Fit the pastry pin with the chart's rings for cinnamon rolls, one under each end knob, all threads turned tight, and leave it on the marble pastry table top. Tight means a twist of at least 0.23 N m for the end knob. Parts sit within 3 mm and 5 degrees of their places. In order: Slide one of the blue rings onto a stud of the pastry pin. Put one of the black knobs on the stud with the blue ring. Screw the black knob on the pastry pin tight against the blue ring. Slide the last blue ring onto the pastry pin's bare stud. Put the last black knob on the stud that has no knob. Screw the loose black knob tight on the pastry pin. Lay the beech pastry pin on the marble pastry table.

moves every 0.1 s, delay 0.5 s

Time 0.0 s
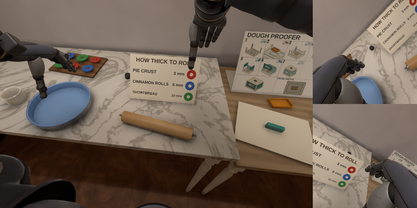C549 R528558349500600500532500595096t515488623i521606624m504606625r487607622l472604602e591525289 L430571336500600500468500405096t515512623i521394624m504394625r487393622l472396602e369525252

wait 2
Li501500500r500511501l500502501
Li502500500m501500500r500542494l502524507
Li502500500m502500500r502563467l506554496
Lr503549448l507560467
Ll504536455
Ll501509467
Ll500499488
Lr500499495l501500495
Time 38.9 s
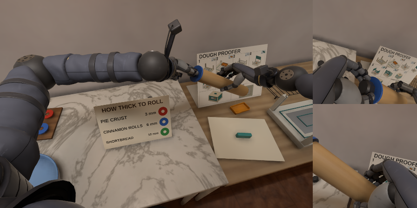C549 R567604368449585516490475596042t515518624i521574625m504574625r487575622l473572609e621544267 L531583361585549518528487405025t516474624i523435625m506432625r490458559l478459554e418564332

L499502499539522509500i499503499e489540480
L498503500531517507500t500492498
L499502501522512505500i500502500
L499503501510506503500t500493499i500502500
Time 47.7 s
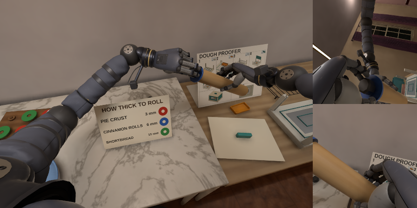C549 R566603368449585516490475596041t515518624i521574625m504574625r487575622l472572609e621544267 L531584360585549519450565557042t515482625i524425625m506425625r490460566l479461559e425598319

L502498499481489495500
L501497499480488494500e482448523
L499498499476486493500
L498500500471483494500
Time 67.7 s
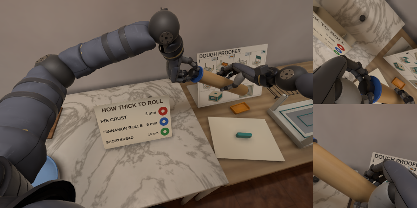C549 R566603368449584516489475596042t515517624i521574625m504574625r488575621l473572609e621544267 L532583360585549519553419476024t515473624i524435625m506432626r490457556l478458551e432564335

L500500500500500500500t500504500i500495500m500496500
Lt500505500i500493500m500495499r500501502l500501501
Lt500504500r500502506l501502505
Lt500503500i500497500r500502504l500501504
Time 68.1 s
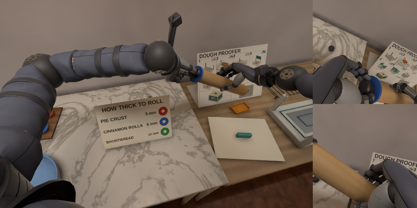C549 R566603368449585516489475596042t515517624i521574625m504574625r488575621l473573609e622544267 L532583360585549519545451426027t515475624i524434625m506431626r490457556l478458551e426563334

L499500500497498499500r500502506l501501506
L500500500488493497500r500501505
L500500499476486494500l501501504
L500500499463479491500r500500502
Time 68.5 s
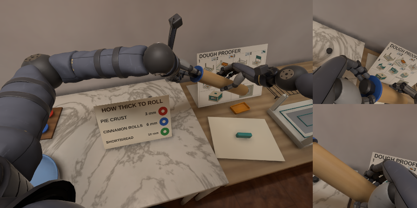C549 R566603368449585516490475596041t515517624i521574625m504574625r488575621l473572609e621544267 L532583360585549519545452425038t515479624i523427625m506426625r490458557l478459551e425563334

L500501500455474489500l500500501
L500501500451472488500
L499500499450472488500
L499500499450472488500
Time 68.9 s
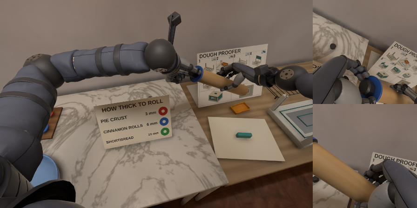C549 R567603368449585516490475596041t515517624i521574625m504574625r488575621l473572609e622544267 L532583360585549520548442435041t515481624i523425625m506425625r490460564l479461558e426563334

L499500499451472488500
L500500499451472488500
L499500499451472488500
L499500499451472488500
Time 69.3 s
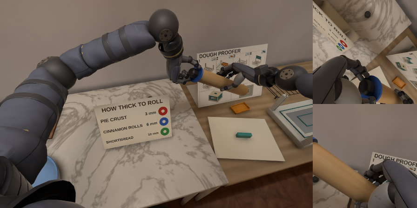C549 R566603368449585516490475596041t515517624i521574625m504574625r488575621l473572609e621544267 L532584360585548520548413506041t515481624i523425625m506425625r490460566l479461560e432565335

L499500499451472488500
L499500499451472487500
L499501498451471487500
L500500498451471488500
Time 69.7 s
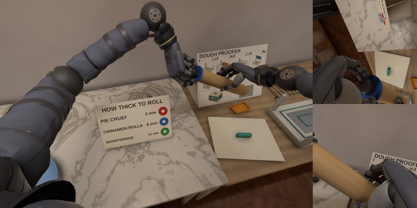C549 R566603368449585516490475596041t515517624i521574625m504574625r488575621l473572609e621544267 L532584360585549520516440578041t515481624i523425625m506425625r490460566l479461560e435572334

L500500498451472488500
L500499497451472487500
L500499497451471488500
L500499497453472488500
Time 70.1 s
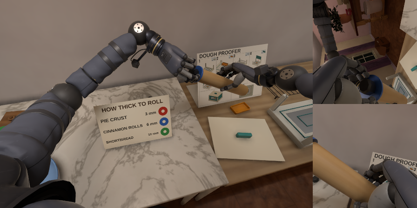C549 R566603368449585516490475596041t515517624i521574625m504574625r488575621l473572609e621544267 L532584360585549520473509596041t515481624i523425625m506425625r490460566l479461560e431584329

L501499497456474489500
L502499497460477490500
L501497498464479490500e474456515
L500497499465479490500
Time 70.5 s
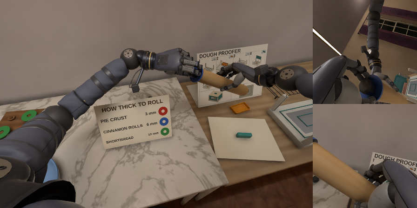C549 R566603368449585516490475596041t515517624i521574625m504574625r488575621l473572609e621544267 L532584360585549519448572546041t515481624i523425625m506425625r490460566l479461560e422597318

L499499501459476490500
L499500501454473489500
L499501501451471490500
L500501499451472490500t500496500i500504500m500504500
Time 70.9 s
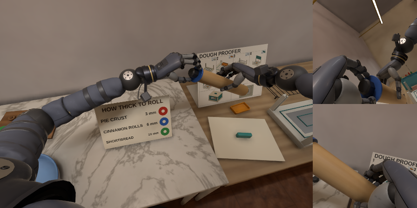C549 R567603368449585516490475596041t515517624i521574625m504574625r488575621l473572609e622544267 L533584360585549519456586475041t515481624i523425625m506425625r490460566l479461560e410595314

L500500499459477491500t500495500e526501513
L501499499470483493500t500495500i500504500m500508500
L500498500483490497500t500496500i500504500m500504500
Lt500496500i500504500m500504500
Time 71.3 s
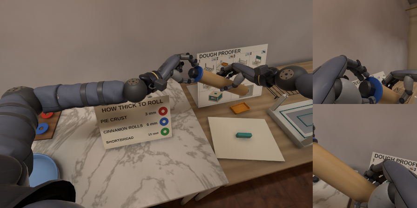C549 R566603368449585516490475596041t515517624i521574625m504574625r488575621l473572609e622544267 L532583360586547520488555417041t515481624i523425625m506425625r490460566l479461560e407580321

Rt503544484 Lt500496500i500504500m500499500
Lt501493498m500504499
Lt502478493i499510497m500511496r500500498l500500498
L500500500502501500500t503469488i498515495m499516493r500500497l501500497
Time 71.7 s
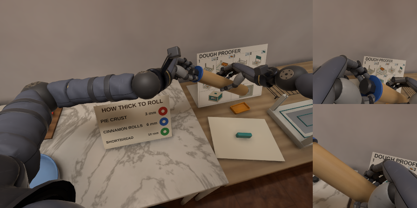C549 R566603368449585516490475596042t515517624i521574625m504574625r488575621l473573609e621544267 L532584360585548520520504402031t515476624i523430625m506431625r490460566l479461560e417580326

L500500500511506502500t502477492i498511496m499513495r500500497
L499499499522512505500t502478493i498511497r500500497l501499497e483497494
L499499499535520508500t501477493i499512497m500514496r500500497
L499498499545526510500m501513496r500500497l500500498
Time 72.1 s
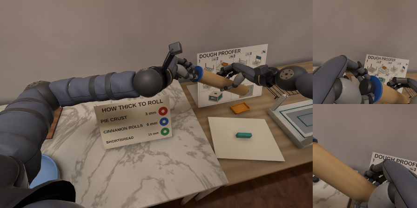C549 R566603368449585516490475596041t515517624i521574625m504574625r488575621l473573609e622544267 L532584360585549520521502402027t515474624i524432626m506431625r490460566l479461560e419580327

L499500499549528511500t500475491m501513495r500500497l500500498e476503485
L500500498549528511500
L500501498544525510500t500478493i498510497m499512495r500499498l500499498
L500503499538522510500t500480493l500499498
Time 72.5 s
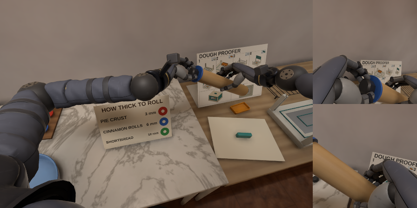C549 R566603368449585516490475596041t515517624i521574625m504574625r488575621l473572609e621544267 L532583360585549520509525403024t516472624i523433625m505432625r490460562l479460556e415579326

L499503500535520509500t500481494i498509497m500511496r500499498e519548480
L499502500538522509500t499482494r499499499l500499499
L499500499543525509500t499480494r499499499l500499499
L500500499547527511500t499479494r500498499
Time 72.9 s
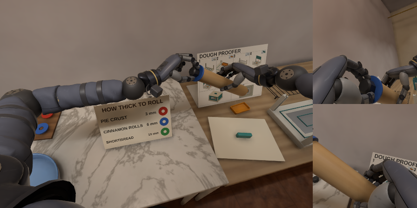C549 R567603368449584516490475596041t515517624i521574625m504574625r488575621l473572609e622544267 L533583360585548520468578447024t516472624i524434625m507432625r490460559l479460553e406581320

L500499499550529512500t500478493m500511496
L500499499551530512500
L501498499551530512500
L501498499551529513500r499500500
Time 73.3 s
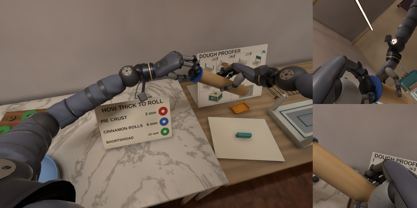C549 R567603368449585516490475596041t515517624i521574625m504574625r488575621l473572609e622544267 L532584360585549520449586508024t516473624i523434625m506433625r490459557l478459551e413598313

L500498499551529513500
L500499499551529513500
L500499500551529513500
L500498500550529513500
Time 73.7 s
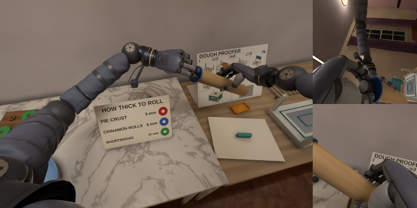C549 R566603368449585516490475596041t515517624i521574625m504574625r488575621l473572609e621544267 L532585360585548520457543579024t516473624i523434625m506433625r490457556l478458551e424594321

L500498499550529513500t497479493
Rl499498501 L500498499551529513500
L500499499551529512500t495483495i499508498m500508497
L500499499541524510500i500507498
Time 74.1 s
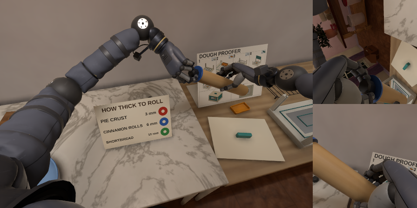C549 R566603368449585516490475596041t515517624i521574625m504574625r488574621l473572609e621544267 L532584360585548520495468595024t517473624i523434625m506433625r490457556l478458551e432580331

L500499499527516507500t494481494i500508498m500509497
L500499499515508504500t493479493i499509498m500510496
Lt491480493
Lt490480493
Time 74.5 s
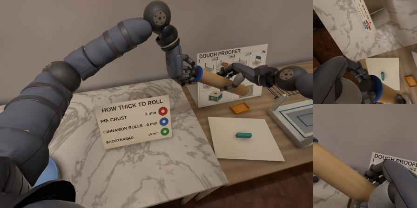C549 R566603368449584517490475596041t515518624i521574625m504574625r488574621l472572609e621544267 L532584360585548520538417541024t518472624i523434625m506434625r490457556l478458551e434569335

Rl501497500 Lt489481494
R500498499498499500500 Lt488482494m500509497
L499499499505503501500
L499500500511506502500t487483494i500508498m501508497
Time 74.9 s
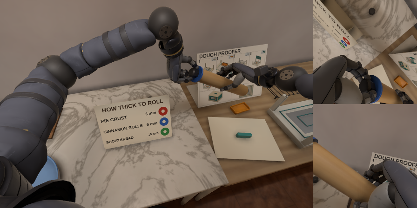C549 R566603368449584517490474596041t515517624i521574625m504574625r488574621l472572610e622544267 L532584360585549520549413501022t521471624i523434625m506434625r490457556l478458551e432565335

R500498499499500500500 L500500500514508503500i500507498
L500499499515509504500t488484494
L500499498511506503500t488484495m501507497
hold
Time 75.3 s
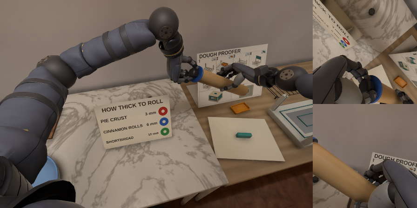C549 R567603368449584516489475596041t515517624i521574625m504574625r488574621l473572610e622544267 L532584360585549520549413501022t521472624i523434625m505434625r490457556l478458551e432565336

L499500499502501500500
L499500500
Lt494486495i499506498
Lt494493498i500503499m500503499
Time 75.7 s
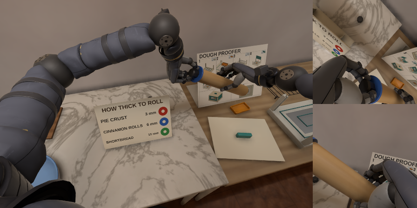C549 R567603368449584517490475596041t515517624i521573625m504574625r488574621l473572610e622544267 L532584360585549519552417480023t521472624i524434625m506434625r490457556l478458551e431564335

Lt499500500i500499500m500499500
L500499499500500500500t499502500i500498500m500498500
Lt499503500i500497500m500497500
L497498499498499500500t498504500i500496500m500496500
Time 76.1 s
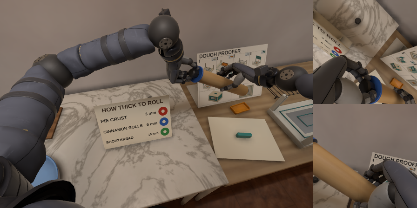C549 R567603368449584517490475596041t515517624i521573625m504574625r488574621l473572610e622544267 L532584360585548520552417478023t521472624i524434625m506434625r490457556l478458551e431564335

L493496497495497499500t496510500i500491500m500490500r500501502l500501501
L483492496488493498500t495517500i500484500m501483500r500502506l501502505
L472489494482490497500t495518500i500482500m501483500r500500505l500501504
L459493493478487498500r500500502l501502504
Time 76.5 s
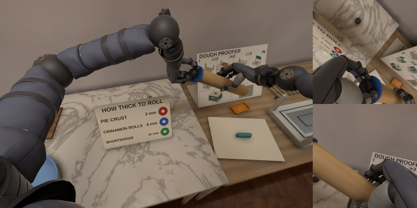C549 R567603368449585516490475596041t515517624i521573625m504574625r488574621l473572610e621544267 L532584360585548520552417478026t523474624i524432625m505432625r490457556l478458551e431564335

L448501494475485500500t498506500r500500502l501502503
L442507495473484501500l501501503
R499498500501500500500 L442510495472483502500t499501500r500500502
R500499499502500500500 L444512495472481503500r500500502
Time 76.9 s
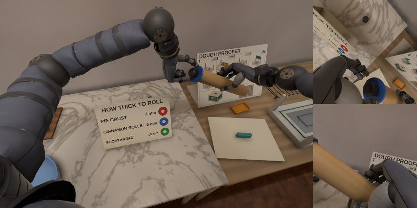C549 R566603368449585516489476596041t515517624i521573625m504573625r488574621l473572610e621544267 L527581359585549520551414493054t518487624i524419625m506417625r490459560l478460554e429563335

R500499499503499500500 L446513496471479503500r500500502l500500501
R500499498506495499500e504515496 L448514496471477503500l500500501
R500498498510490498500 L449514496471476503500r500501501
R501499497515485497500 L449514496471474504500r500501501
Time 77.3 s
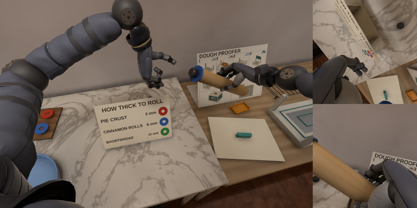C549 R567603368449585516489476596041t515517624i521573625m504573625r488574621l473572610e621544267 L505583357580556519548420535071t516496624i524410625m506410625r490459563l479462558e415564330

R502500497519481496500 L450514497472473504500
R502500497522478494500 L452514497473472504500
R502499498525476493500 L453515497474471504500
R502499498525476492500 L453515497475470505500
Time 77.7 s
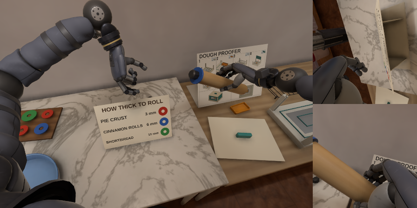C549 R566603368449584519484469594041t515517624i521573625m504573625r488574621l473572610e622547266 L482589356572567517532446578071t515497624i524410625m506410625r490459565l478461559e401565322

R501499498525476491500 L453516497476469505500
R501498499525476489500 L453516496478468505500
R501499499525477488500 L454515496479467505500
R501499499525477488500 L454515497480466506500
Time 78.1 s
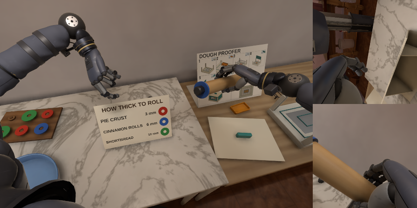C549 R567604367449581528456448573041t515517624i521573625m504573625r488574621l473572610e623567262 L461595355561578514497484599071t515497624i524410625m506410625r490460566l478461559e389564312

R502500498525477487500 L454516497481465506500
R502500499524478486500 L454517497483465506500
R502500499524479485500 L454517496484465507500
R501499499524479484500 L454518496485464507500
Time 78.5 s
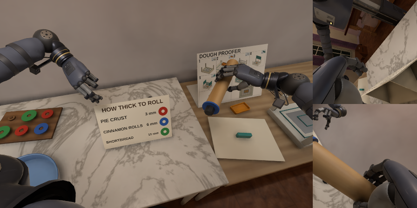C549 R568604367449577538429437531041t516517624i521573625m504573625r488574621l473572610e617577265 L440602353549586511452516586071t515497624i524410625m506410625r490460566l478461559e380561301

R502499499524480483500t500544483l501498499 L453519496487464507500
R502500499524480482500 L452519497489464507500
R502500499524481481500 L452520497490464508500
R502500499524482481500 L452521496491465508500
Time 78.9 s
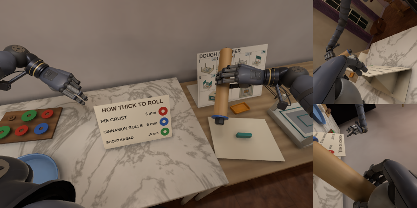C549 R568605367449571548415450483041t516517624i521573625m504573625r488574621l473571610e611577273 L420610352536593508415529544071t515497624i524410625m506410625r490460566l478461559e372554290

R502500499523482481500 L452523496492466508500e498488487
R503500499523482480500 L451525496494467508500
R502499500523483479500 L451527497496468508500
R501500499522485479500 L455528496496471508500
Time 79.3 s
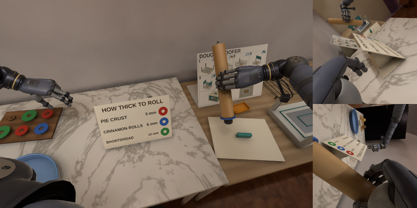C549 R569605368450565558417485446041t516517624i521574625m504573625r488574621l474571609e608573278 L399618351522597505403522489071t515497624i524410625m506410625r490460566l478461559e369545280

R502500500521486480500 L463528497498476506500
R502500500517489482500 L475524498499483504500
R502499500514491485500 L487518500500490503500
R501499499510494490500 L495510500500495502500
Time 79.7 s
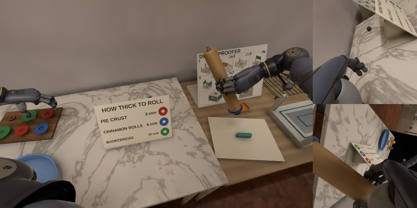C549 R570606368452557567440535428041t516517624i521574625m504573625r488574621l474571609e610568277 L375630350507600502423507436071t515497624i524410625m506410625r490460566l478461559e368539275

R501499499506497494500
R500499498503499497500 L501500499
L501500499500500500500
hold
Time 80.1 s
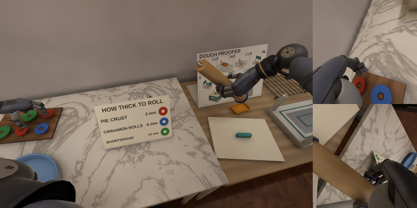C549 R571606369454551573464564432041t516518624i521574625m504574625r488574621l473572609e614566275 L364640349501600500442501418071t515497624i524410625m506410625r490460566l478461559e368540276

R500499500t499543483l500498500
L500499500
hold
hold
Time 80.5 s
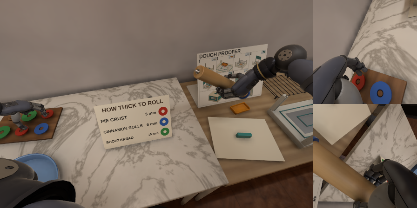C549 R571606368455549575473572436041t516518624i521574625m504574625r488574621l473572609e615566273 L363641349500600500445500417071t515497624i524410625m506410625r490460566l478461559e368541276

L500502498
L499505498
L499511497
L499516496
L499520496
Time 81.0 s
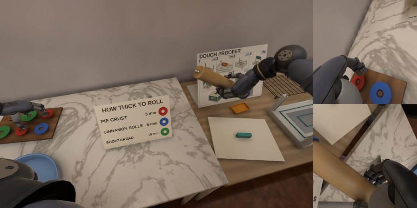C549 R571606369455549575472572436041t516518624i521574625m504574625r488574621l473572609e615566273 L363641349500600500445500417071t515497624i524410625m506410625r490460566l478461559e368541276

Rt498543484 L499522498
L500520499
L500515499
L500511499
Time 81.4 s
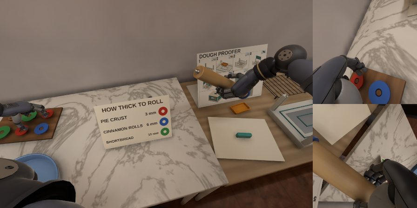C549 R571606369455549575472572436041t516518624i521574625m504574625r488574621l473572609e615566273 L363644349500600500445500417071t515497624i524410625m506410625r490460566l478461559e368542277

L500507499t500495500i500506500m500504500
L500503499t500494500m500505500
L500501499500501500500t500494500i500506500m500505500
Lt500495500i500504500m500505500
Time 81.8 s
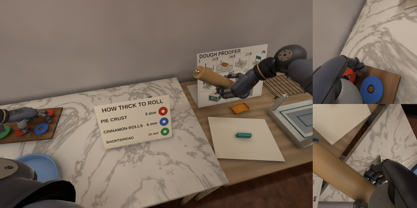C549 R571606369455549575472572436041t516518624i521574625m504574625r488574621l473572609e615566273 L363653348500600500445500417071t515497624i524410625m506410625r490460566l478461559e369548280

L500499500500500500500t500492500i499505500m500504500
Lt501482499i499509500m500508499r500500497l501499498
Lt501478497i499511499m500510498
Lt501483498i499509500m500508499r500500497l501499497
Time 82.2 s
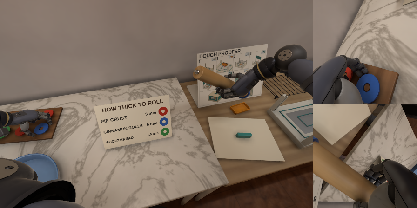C549 R571606369455549575472572436041t516518624i521574625m504574625r488574621l473572609e615566273 L363656348500600500445500417064t515493624i524415625m506413625r490460566l478461559e369550282

Lt501486498r500500497
Lt500492499i500506499m500505499l500500498
L500494499t500494500i500505500m500504500r500500497l500500498
L501487499t500495500i500503500m500502500l500500498
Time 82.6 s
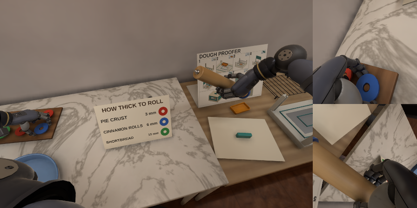C549 R571606369455549575472572436041t516518624i521574625m504574625r488574621l473572609e615566273 L363656348500600500444500417055t515488624i524418625m506417625r490460565l479461559e369550282

L506476499501499498500t500495500r500499498l500499498
L514467498501499496500t500495500i500502500r500499500l500499500
L528460498501500494500t500494500i500503500
L540458498501500492500t501493500e499472478
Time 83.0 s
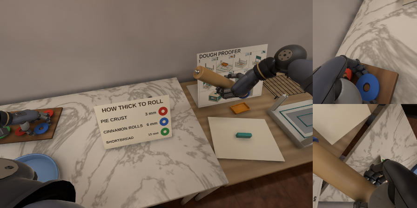C549 R571606369455549575472572436041t516518624i521574625m504574625r488574621l473572609e615566273 L363656348500600500444500417055t515488624i524419626m506418625r490460561l479460555e369550282

L547460499501499491500t501492499i499504499m500503499r500499499e500475479
L550462500501499490500t501492499m500504499l500500499
L552465501502499490500r500499498
L553468501502498489500t500493500i500504500m500503500
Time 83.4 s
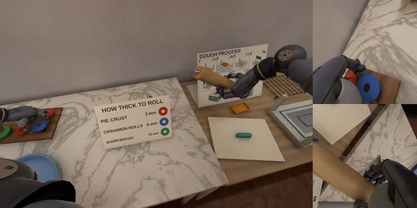C549 R571606369455549575472572436041t516518624i521574625m504574625r488574621l473572609e616566273 L366647348503600501445502416056t515489625i524419626m506417625r490459559l478459553e368543277

L553469502501498488500t500494500
L553470503501499488500t500495500i500503500m500502500r500500501l501500500
L554471503501499488500l501500501
L555472504502498488500r500501502
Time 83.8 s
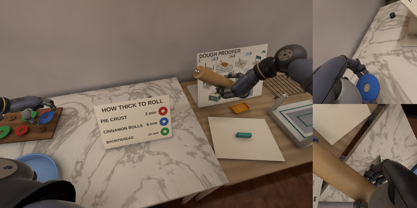C549 R571606369455549575472572436041t516518624i521574625m504574625r488574621l473572609e615566273 L385630347515599502447510416056t515489624i524419625m506418625r490458559l478459554e368532269

L555473505502498487500t500494500
L556474505501498487500
L556476505501499487500
L556477506501499487500t500493500
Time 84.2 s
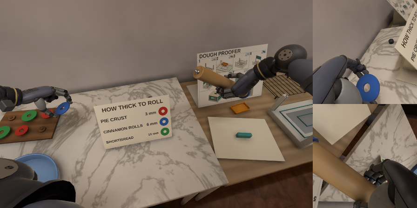C549 R571606369455549575472572436041t516518624i521574625m504574625r488574621l473572609e615566273 L408616348530595505451520415056t515489624i524419625m506418625r490458558l478459553e369527266

L556477507502498487500m500503500r500500499
L556478507501498488500i499504500l500500499
L554479507501499489500t501492499r500499499
L552481507501499489500
